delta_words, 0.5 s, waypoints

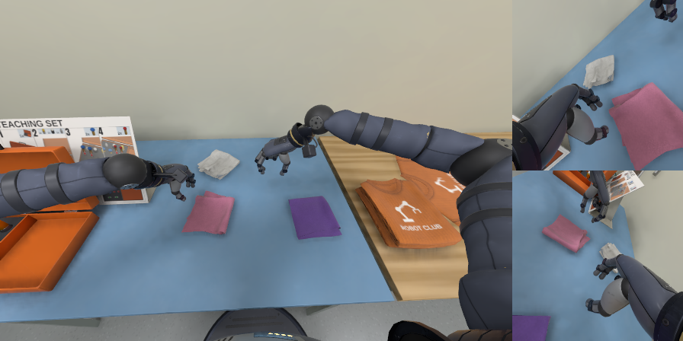R 56 417 403, 0 100 0, -98 0 22, 49, tips 15 15 124, 24 79 125, 6 79 125, -10 41 66, -22 40 59. L -227 447 342, 6 100 -2, -13 -1 -99, 39, tips 15 -20 124, 24 -74 126, 6 -74 126, -10 -40 66, -22 -39 59. Base. Head -3 46. Camera 532, 0 72 70, 100 0 0

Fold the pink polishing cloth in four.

R left 95 down 44 near 5 ccw 11 open 26t500488500i500512500m500512500r500500500l500500499 L right 5 down 22 away 11 tipnear 1 ccw 2 tipright 4 open 1t500500500i500500500m500500500r500500500l501500500 B500500500
